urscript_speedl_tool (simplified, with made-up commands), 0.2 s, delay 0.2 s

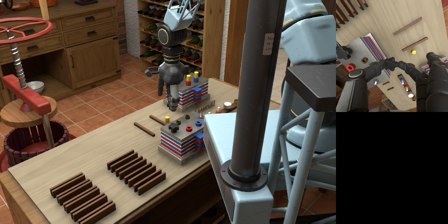R 9 640 1154, -1 100 0, -20 0 98, 30, tips 0 -28 175, 30 98 176, 0 25 177, -30 98 175. Base. Camera 810, 0 51 86, 100 1 0

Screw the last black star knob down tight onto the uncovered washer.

speedl(in_tool([-0.179, -0.122, -0.039, -0.04, 0.02, -0.44]), a=5)
rq_move(230)
set_thumb([0.000, 0.000, 0.000])
set_index([0.000, 0.000, 0.000])
set_middle([0.000, 0.000, 0.000])
set_ring([0.000, 0.000, 0.000])
set_base([0.000, 0.000, 0.00])
